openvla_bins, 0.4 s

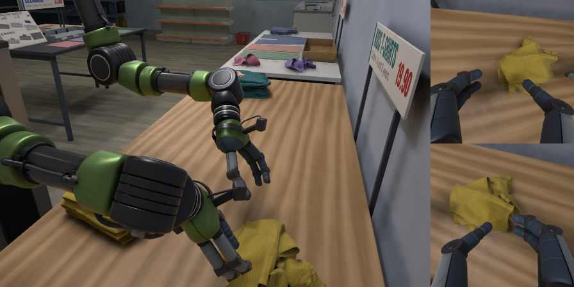R 33 183 529, 53 71 47, 14 47 -87, 34, tips 0 -26 145, 12 25 147, -12 25 147. L 84 90 694, 42 91 1, -49 23 -84, 70, tips 0 44 146, 12 -42 146, -12 -44 146. Base. Camera 504, 0 -89 -45

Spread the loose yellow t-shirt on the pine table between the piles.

133 133 132 102 89 113 45 128 134 127 128 123 127 128 123 127 128 128 128 128 128 128 142 128 128 128 128 128 128 128 128 128 128 128 128
